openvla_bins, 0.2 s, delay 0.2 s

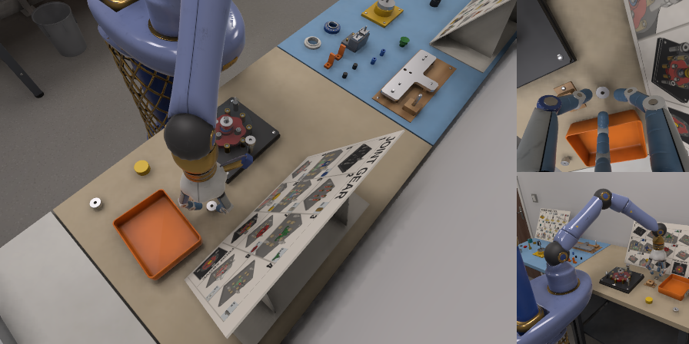R -108 63 664, -3 47 88, -10 88 -47, 37, tips 0 -26 146, 23 14 146, -23 14 146. Base. Camera 1517, 3 -47 -88

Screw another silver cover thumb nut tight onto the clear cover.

128 132 136 128 128 128 66 128 128 128 128 128 128 128 128 128 128 128 128
